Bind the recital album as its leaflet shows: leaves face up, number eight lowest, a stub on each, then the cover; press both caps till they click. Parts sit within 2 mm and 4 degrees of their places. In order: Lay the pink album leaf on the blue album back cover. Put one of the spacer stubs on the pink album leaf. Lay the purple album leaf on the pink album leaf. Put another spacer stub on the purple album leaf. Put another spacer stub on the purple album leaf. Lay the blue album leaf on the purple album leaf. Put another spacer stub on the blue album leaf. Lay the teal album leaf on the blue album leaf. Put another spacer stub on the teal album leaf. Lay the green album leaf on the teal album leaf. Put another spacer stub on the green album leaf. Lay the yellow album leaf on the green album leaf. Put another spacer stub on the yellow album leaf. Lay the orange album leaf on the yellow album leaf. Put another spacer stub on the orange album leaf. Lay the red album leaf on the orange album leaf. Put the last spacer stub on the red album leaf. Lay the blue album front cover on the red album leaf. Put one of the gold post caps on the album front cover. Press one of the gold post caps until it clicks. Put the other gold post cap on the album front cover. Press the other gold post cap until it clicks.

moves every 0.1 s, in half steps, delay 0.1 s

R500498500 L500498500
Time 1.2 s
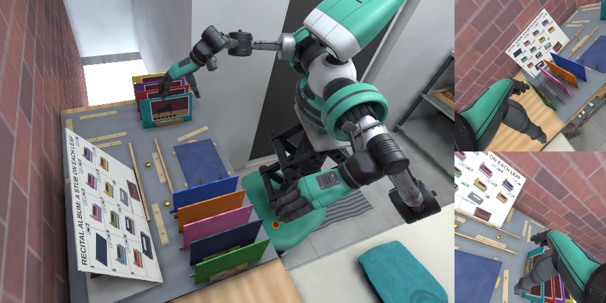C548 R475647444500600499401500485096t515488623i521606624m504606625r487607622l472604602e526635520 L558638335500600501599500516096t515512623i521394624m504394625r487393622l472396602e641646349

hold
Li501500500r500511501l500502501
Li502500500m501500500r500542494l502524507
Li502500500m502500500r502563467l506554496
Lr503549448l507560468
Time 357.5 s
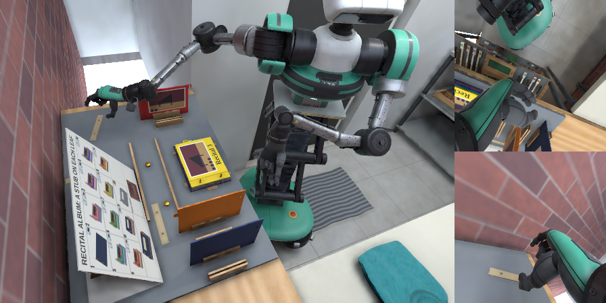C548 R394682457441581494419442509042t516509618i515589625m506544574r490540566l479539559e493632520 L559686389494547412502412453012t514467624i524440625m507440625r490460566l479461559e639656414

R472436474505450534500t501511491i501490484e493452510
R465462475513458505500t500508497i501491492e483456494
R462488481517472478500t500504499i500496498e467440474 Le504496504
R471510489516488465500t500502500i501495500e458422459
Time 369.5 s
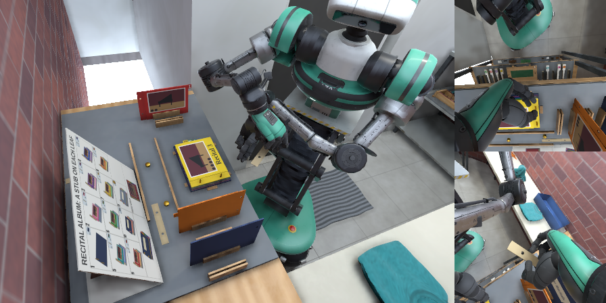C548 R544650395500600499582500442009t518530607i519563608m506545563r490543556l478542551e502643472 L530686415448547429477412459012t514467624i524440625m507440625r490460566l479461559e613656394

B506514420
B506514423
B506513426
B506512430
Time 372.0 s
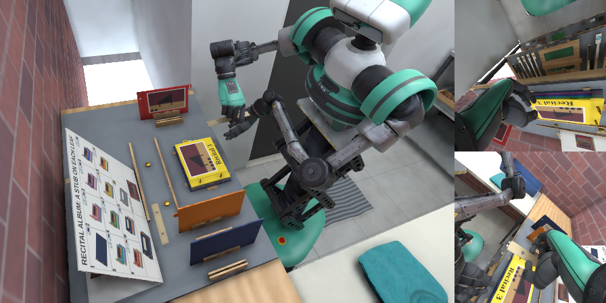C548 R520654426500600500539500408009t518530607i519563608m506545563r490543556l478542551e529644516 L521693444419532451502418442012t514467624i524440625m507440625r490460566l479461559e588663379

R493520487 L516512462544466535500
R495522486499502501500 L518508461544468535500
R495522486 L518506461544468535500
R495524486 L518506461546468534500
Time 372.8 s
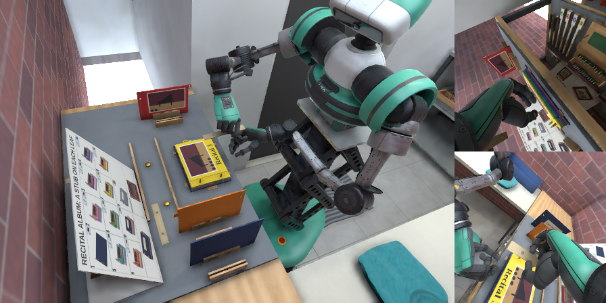C548 R517664419500600499538499408009t518530607i519563608m506545563r490543556l478542551e530648513 L529697427432534435565487425012t514467624i524440625m507440625r490460566l479461559e619673366

R493524484 L518498461549472534500e543500490
R493524484 L516496459549472534500e541500494
R493524484 L515494458550472532500e537500498
R492522483 L516494459550472532500e531500501
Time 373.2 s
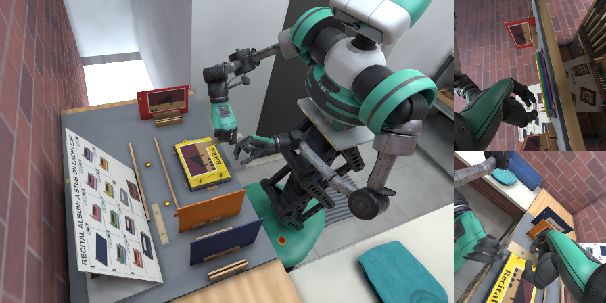C548 R516670416500600499538499408009t518530607i519563608m506545563r490543556l478542551e531649511 L533697418436543436577530444012t514467624i524440625m507440625r490460566l479461559e629673364

R493522481t502507496 L518494458550472532500e528502501
R495522483 L516492459550472532500
R495522483 L515490458549474534500
R492522483 L515490458549474534500
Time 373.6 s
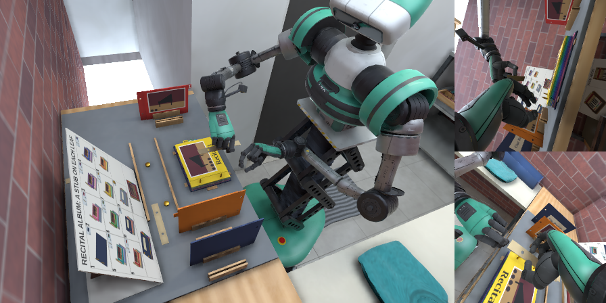C548 R514676412500600499538499408009t519530607i519563608m506545563r490543556l478542551e531651507 L537696409438552441574564478012t514467624i524440625m507440625r490460566l479461559e636673364

R492522483 L515488458552474534500
R493522481 L514488459552474534500
R493522481500500500500 L512486458550474532500e511502509
R493522481 L512484458550474532500e510502507
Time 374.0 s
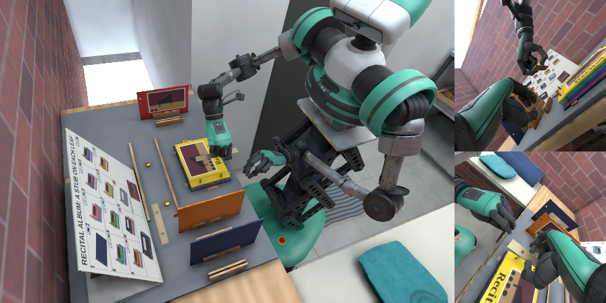C548 R512681408500600499538499408009t519530607i519563608m506545563r490543556l478542551e532652504 L540695400435557450555581520012t514467624i524440625m507440625r490460566l479461559e641673364

R495522483 L509484458550474532500e511504509
R495522483 L508484459550474532500e511504512
R495522486 L507480458550474535500e510504513
R495520489 L504478458550474535500e508504511
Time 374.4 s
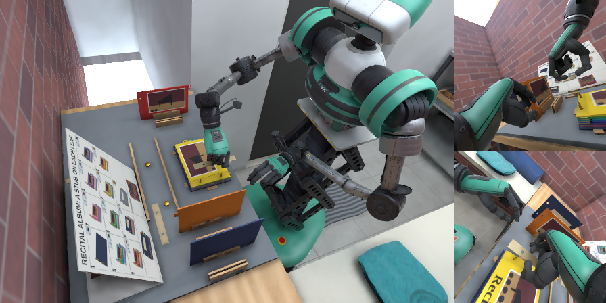C548 R511687404500600499538499408009t519530607i519563608m506545563r490543556l478542551e533653499 L542691390428557460524574563012t514467624i524440625m507440625r490460566l479461559e644673366

R497520489 L501478458550474532500
R497516489500500500500 L497474459549474534500
R497516494 L494472462549474534500
R497512497 L490468463549474534500
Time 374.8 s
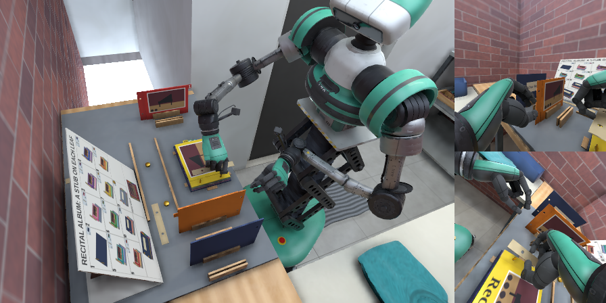C548 R510691402500600500538500408009t520530607i519563608m506545563r490543556l478542551e533653497 L542687382422552465496551586012t514467624i524440625m507440625r490460566l479461559e645674368

R499510499 L487468463549474531500e488512522
R500508497t499507497 L485468467545474529500e484512524
R500506497 L486472474536480523500
R500504500 L489480483524486516500
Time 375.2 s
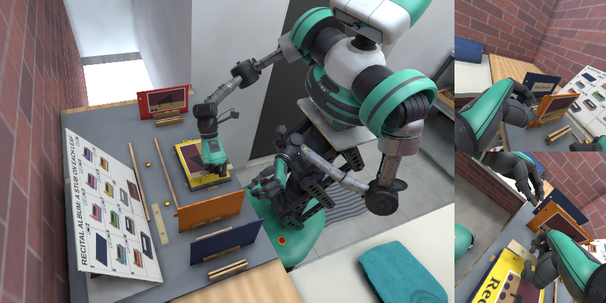C548 R510694401500600500538500408009t519530607i519563608m506545563r490543556l478542551e534654496 L539680374417545467470513594012t514467624i524440625m507440625r490460566l479461559e643676373

L495490491511492509500
hold
L500496500500500500500
hold
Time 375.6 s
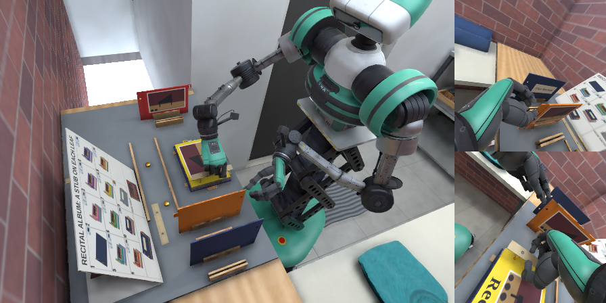C548 R510695401500600500538500408009t519530607i519563608m506545563r490543556l478542551e534654496 L537678372416542467463500593012t514467624i524440625m507440625r490460566l479461559e641677376

hold
R500498500
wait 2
R500478500
R500464500
R500490500
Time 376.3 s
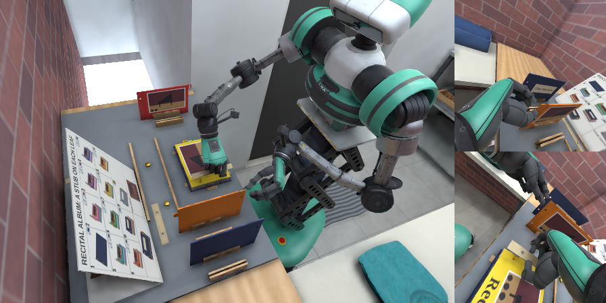C548 R510692401500600499538500408009t519530607i519563608m506545563r490543556l478542551e534654496 L537678372416542467463500593012t514467624i524440625m507440625r490460566l479461559e641677376

R503524500
R503524500
R500508500
hold
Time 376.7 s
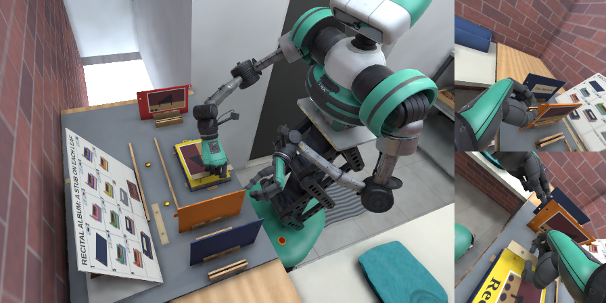C548 R510695401500600500538500408009t519530607i519563608m506545563r490543556l478542551e534654496 L537678372416542467463500593012t514467624i524440625m507440625r490460566l479461559e641677376

hold
hold
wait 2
R497508500500500503500
R497518500498498504500
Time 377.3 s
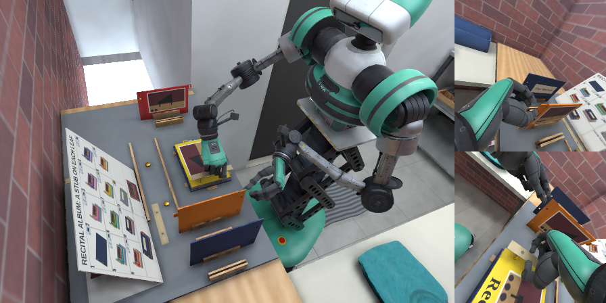C548 R510695401500600499538500408009t519530607i519563608m506545563r490543556l478542551e534654496 L537678372416542467463500593012t514467624i524440625m507440625r490460566l479461559e641677376

R499522501498498504500
R499520501498498504500
R499518501
R500512500
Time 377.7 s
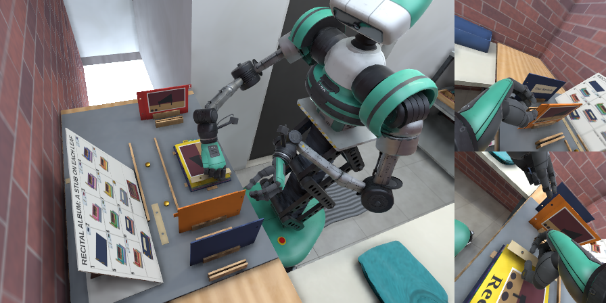C548 R509700401497600499540500408009t519530607i519563608m506545563r490543556l478542551e535655497 L537678372416542467463500593012t514467624i524440625m507440625r490460566l479461559e641677376

R500506500
hold
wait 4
R500500500
R500506500
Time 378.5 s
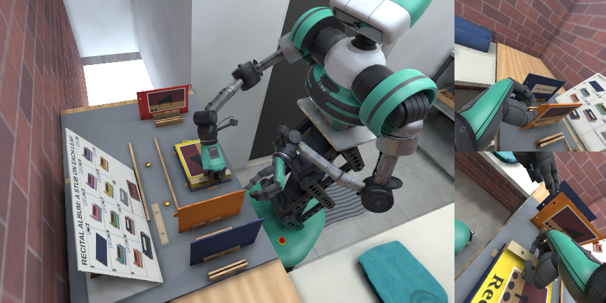C548 R509702401496600499540500408009t519530607i519563608m506545563r490543556l478542551e536656497 L537678372416542467463500593012t514467624i524440625m507440625r490460566l479461559e641677376

R501510499
R501512499
hold
hold
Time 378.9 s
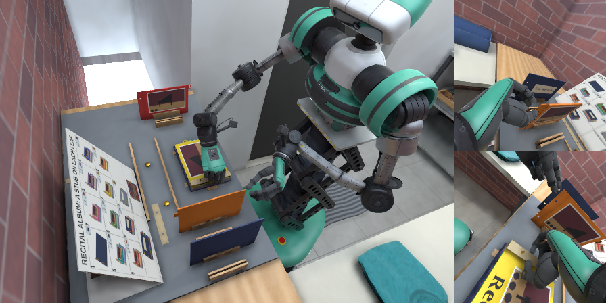C548 R509704401496600498540500408009t519530607i519563608m506545563r490543556l478542551e536657496 L537678372416542467463500593012t514467624i524440625m507440625r490460566l479461559e641677376

R501498501
hold
hold
hold
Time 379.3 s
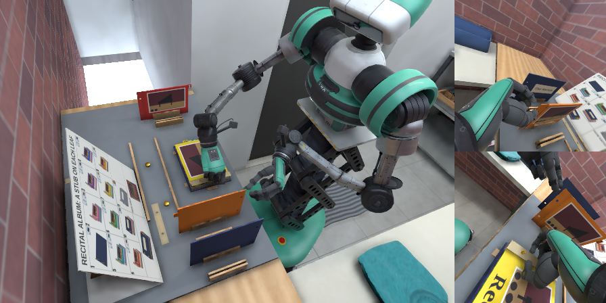C548 R509705401496600498540500408009t519530607i519562608m506545563r490543556l478542551e536657496 L537678372416542467463500593012t514467624i524440625m507440625r490460566l479461559e641677376

Rt500504498i500496499
Rt501500500i500499500
Rt500499500i500501500
Rt500498500i500502499
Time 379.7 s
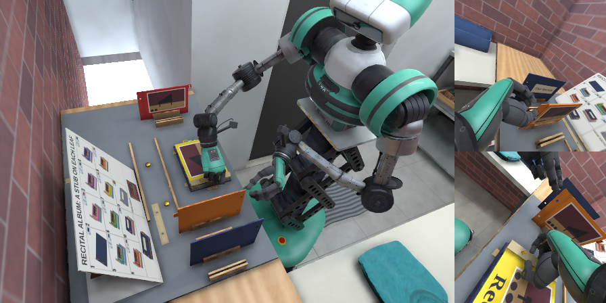C548 R509705401496600499540500408009t519530607i518563608m506545563r490543556l478542551e536657496 L537678372416542467463500593012t514467624i524440625m507440625r490460566l479461559e641677376

Rt500497500i500503500
Rt499495501i499506500m500499505r500498503l500498504
Rt499496500m500498507r500499503l500499503
Rt499498499i499503500m500499507r500498506l501498506
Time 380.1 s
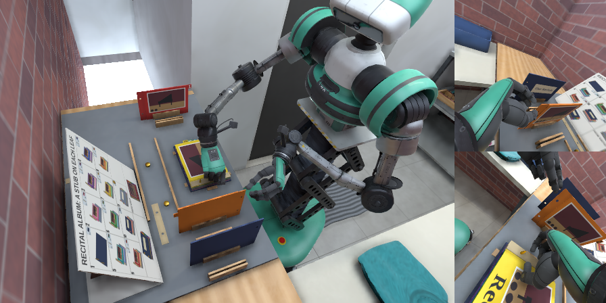C548 R509705401496600499540500408015t518525607i518567608m506544566r490542558l478541553e536657496 L537678372416542467463500593012t514467624i524440625m507440625r490460566l479461559e641677376

Rt499499499m500500506r500499504l501500503
Rl500500503
R500484500r500500502l500500502
R500460500m500500501r500500502
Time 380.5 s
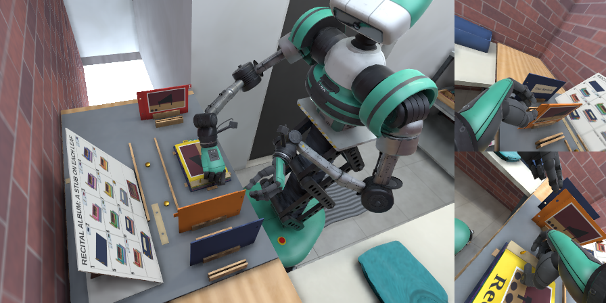C548 R509705401497600499540500408017t517524606i517569608m506543573r490541563l478540557e536657496 L537678372416542467463500593012t514467624i524440625m507440625r490460566l479461559e641677376

R500436500m500500501r500500502
R500420500r500500502l501500501
R500420500
R500430500
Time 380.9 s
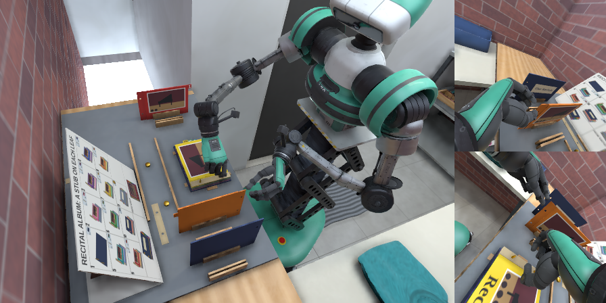C548 R509690401496600498540500408017t517524606i517569608m506543574r490541565l479540559e534654497 L537678372416542467463500593012t514467624i524440625m507440625r490460566l479461559e641677376

R500452500l500499501
R500478500
hold
hold
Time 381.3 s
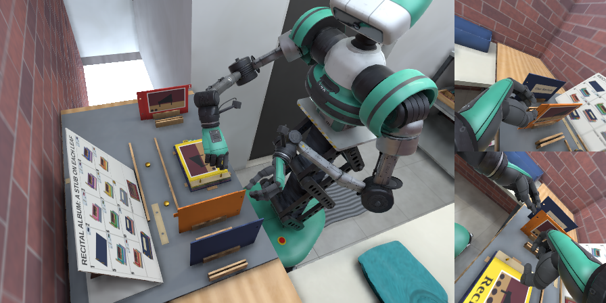C548 R509682401496600498540500408017t517524606i517569608m506543574r490541566l479539560e531651497 L537678372416542467463500593012t514467624i524440625m507440625r490460566l479461559e641677376

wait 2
Rt500500501i499502502m500500501
Rt501495509i499509511m499501512
Rt502482517i501522517m499510532
Rt499471515i505529513m499539546
Rt498471506i507523504m501559535
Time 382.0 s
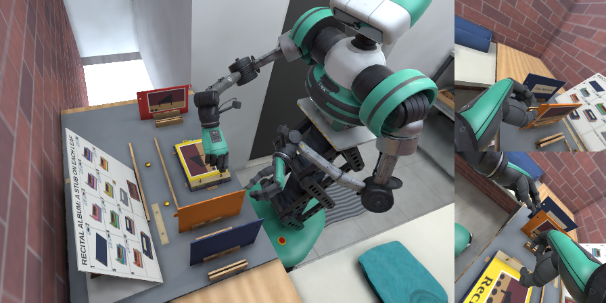C548 R509682401496600498540500408041t519512621i517588624m505548600r490541566l479539560e531651497 L537678372416542467463500593012t514467624i524440625m507440625r490460566l479461559e641677376

Rm501550515
Rt498493498i503505499
Rm500508499
Rt499499500
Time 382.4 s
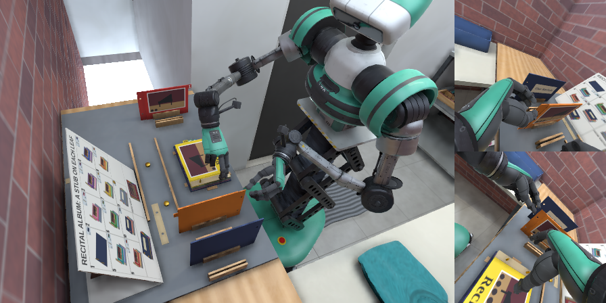C548 R509682401496600498540500408096t516489623i524606624m506605625r490541566l479539560e531651497 L537678372416542467463500593012t514467624i524440625m507440625r490460566l479461559e641677376

Rm500501500
hold
hold
R500500520491502511500t500510501i500494501m500493500 Lt501503500i500496500m500496500
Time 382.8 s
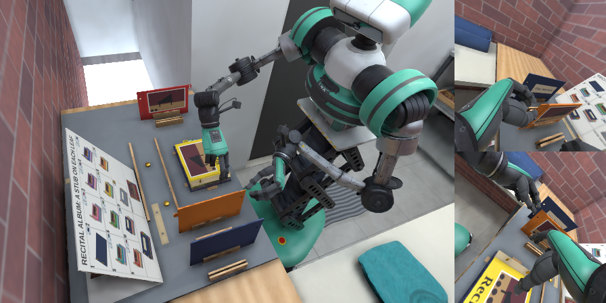C548 R509682401496600498540500408096t515488623i524606624m506606625r490541566l479539560e531651497 L537678372416542467463500593012t514467624i524440625m507440625r490460566l479461559e641677376

R498504544484504524500t500512501i500489501m500488500
R498508568477504536500t500512501i500487501m500488500 L501496501t500503500
R501508579471504547500t500511500i500488500m500488500
R504506579473502556500t500513500i500488500m500488500
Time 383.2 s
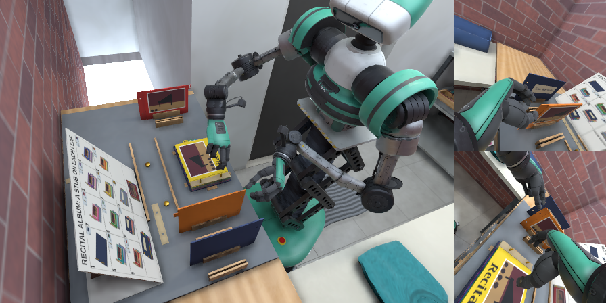C548 R508684411475596485538495407078t515501624i524593626m506594625r490541566l479539560e535655511 L537678372416542467463500593019t515470624i524436625m507436625r490460566l479461559e641677376

R505504572477500560500t500512500i500489500m500488500
R506502561483498563500t500512500i500488500m500488500
R506500552489498563500t500510500i500488500m500488500
R507498545494496564500t500509500i500488500m500488500 L501498501
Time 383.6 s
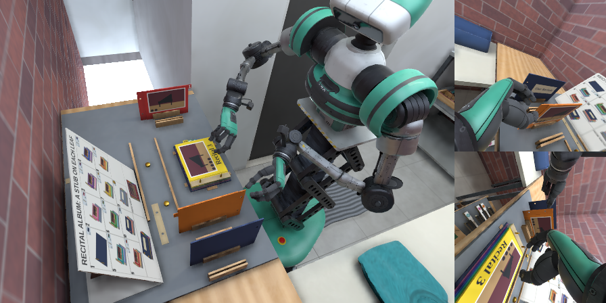C548 R507684425436571471540499408046t515516624i524577626m506578625r490541566l479539560e548655538 L538678372416542467463500593020t515471624i524436625m507436625r490460566l479461559e641677376

R508498540500496564500t500508500i500494500m500495500
R508496534506496564500t500503500i500496500m500496500
R506496530511496564500t500503500
R506496527514498564500t500502499i500497499l500500499
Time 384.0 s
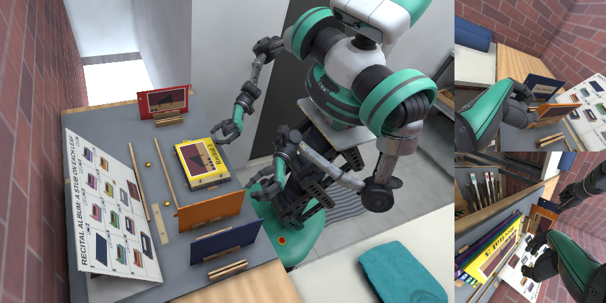C548 R508682434411535469539519410030t515524625i524568626m506569625r490541566l479539560e560654550 L538678372416542467463500593020t515471624i524436625m507436625r490460566l479461559e641677376

R504496524518500563500t500502500i500499500l500501500
R504496521523500561500t500503500i500498500m500498500
R502494517527502560500t501508498i499496499m500496498r500500498l501500498
R501496516533504557500t500499500i500501500m501500500r500499500l501500500
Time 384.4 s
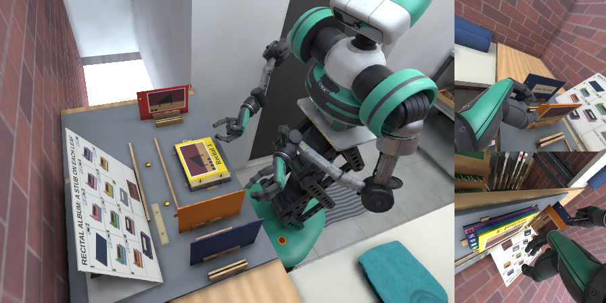C548 R509680439405496470525547415024t515527624i524566625m506567625r490541566l478539560e573659552 L538678372416542467463500593020t515471624i524436625m507436625r490460566l479461559e641677376

R500496514536508555500t500497501r500500501
R498498510540510550500m500502501l500500501
R497498508543514548500
R496498507544516543500 L499498499
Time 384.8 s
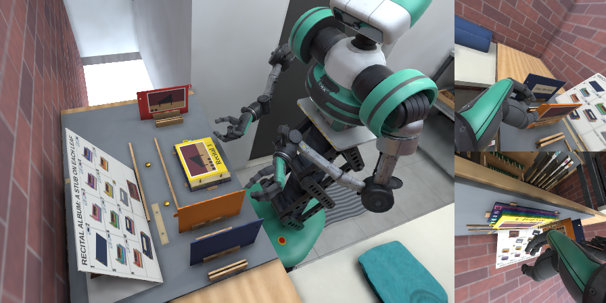C548 R509679442411467469496574432026t515526625i524567625m506567625r490540566l479539560e581663550 L538678372416542467463500593020t515471624i524436625m507436625r490460566l479461559e641677376

R497498506547520538500
R496500504549524534500
R494502503545524529500
R496502501535518522500
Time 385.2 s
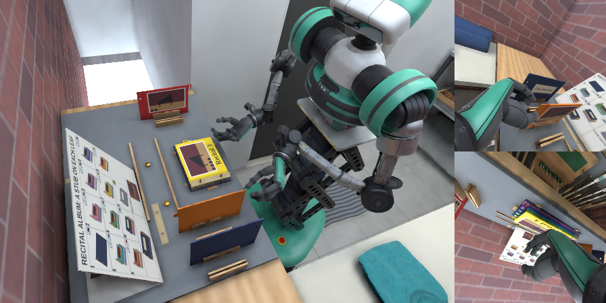C548 R508679443418453468464586465026t515526625i524567625m506567625r490540566l479539560e583668544 L538678372416542467463500593020t515471624i524436625m507436625r490460566l479461559e641677376

R499502501524514513500
R499500501513508507500
hold
hold
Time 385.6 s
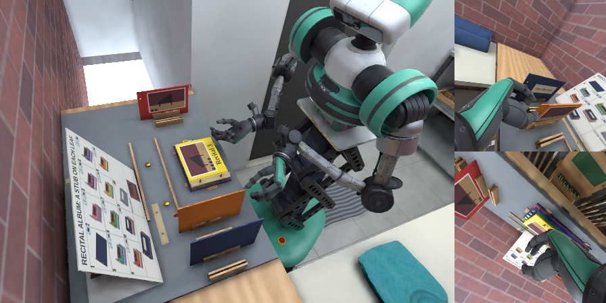C548 R508679443420450468453587482026t515526625i524567625m506567625r490540566l479539560e584672539 L538678372416542467463500593020t515471624i524436625m507436625r490460566l479461559e641677376

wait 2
L485506495
L468514492
L462516489
L465516486
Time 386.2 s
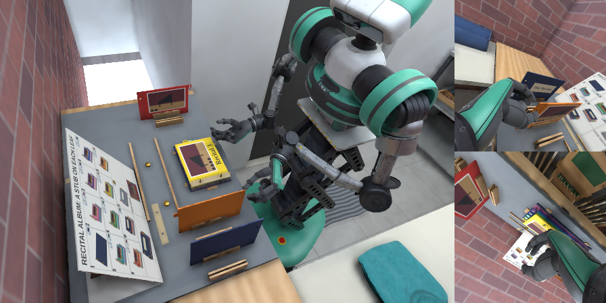C548 R508679443420450468453587482026t515526625i524567625m506567625r490540566l479539560e584672539 L534679371416542466463500593020t515471624i524436625m507436625r490460566l479461559e639678376

L469514488
L475510491e482500495
L486504494
hold
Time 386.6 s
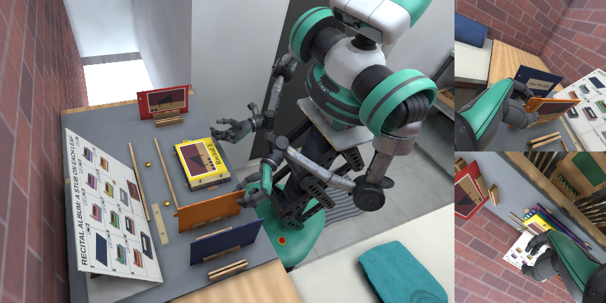C548 R508679443420450468453587482026t515526625i524567625m506567625r490540566l479539560e584672539 L527683368416542466463500593020t515471624i524436625m507436625r490460566l479461559e634678377

hold
hold
L500498500t500494500i500505500m500505500
hold
Lt500494500i500506500m500505500
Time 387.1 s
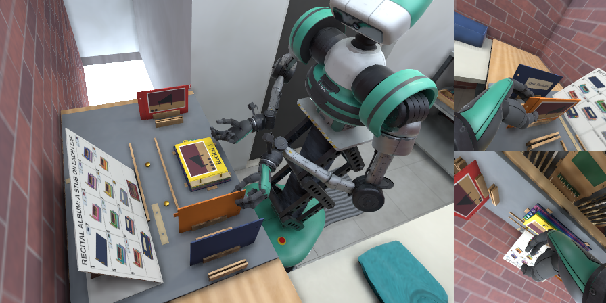C548 R508679443420450468453587482026t515526625i524567625m506567625r490540566l479539560e584672539 L527683368416542467463500593017t515470624i524437626m507437625r490460566l479461559e634678376

Lt500495500i500506500m500505500
Lt500495500i500506500m500505500
Lt500495500i500506500m500505500
Lm500505500
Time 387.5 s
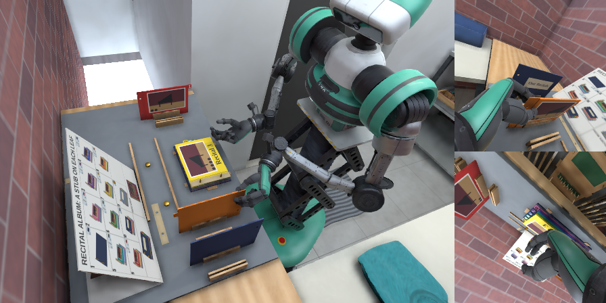C548 R508679443420450468453587482026t515526625i524567625m506567625r490540566l479539560e584672539 L527683368416542467463500593003t515462625i524445626m507444625r490460566l479461559e634678376

Lt501494498i499504498m499502499
Lt502484493i498507496m499505496r500500497l500500498
Lt503475489i497511495m499509494l501500497
Lt503474488i496513494m499511494r500500497
